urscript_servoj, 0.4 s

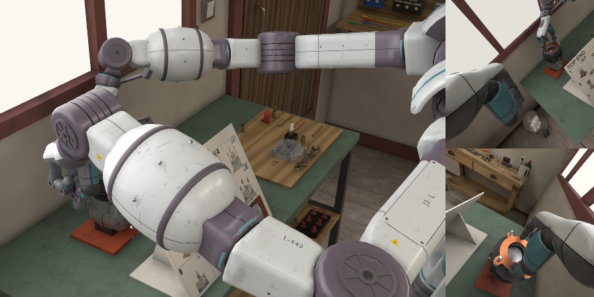R joints 87 11 -69 50 97 -72 -45, 841 73 250, -12 2 -99, 20 98 -1, 49, tips 21 10 153, 22 103 155, 8 56 79. L joints 78 74 -53 97 92 -68 -10, 678 473 406, 0 0 -100, -87 50 0, 0, tips 30 -55 100, 26 -60 154, 8 -55 93. Torso joints 548. Base. Camera 178 1207 1038, 25 -82 -51, -95 -31 3
servoj([1.5144, 0.2005, -1.1961, 0.8735, 1.6985, -1.2599, -0.7789]) # right
rq_move(150) # right
set_thumb([0.021, 0.010, 0.153]) # right
set_index([0.022, 0.103, 0.155]) # right
set_middle([0.008, 0.056, 0.079]) # right
servoj([1.3698, 1.2983, -0.9330, 1.6988, 1.6001, -1.1880, -0.1729]) # left
rq_move(255) # left
set_thumb([0.030, -0.055, 0.100]) # left
set_index([0.026, -0.060, 0.154]) # left
set_middle([0.008, -0.055, 0.093]) # left
set_torso([0.548])
set_base([0.000, 0.000, 0.0000])

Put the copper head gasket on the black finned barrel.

servoj([1.5061, 0.2026, -1.1925, 0.8773, 1.6977, -1.2510, -0.7842]) # right
rq_move(183) # right
set_thumb([0.023, 0.034, 0.151]) # right
set_index([0.024, 0.080, 0.152]) # right
set_middle([0.009, 0.056, 0.079]) # right
set_base([0.000, 0.000, 0.0002])
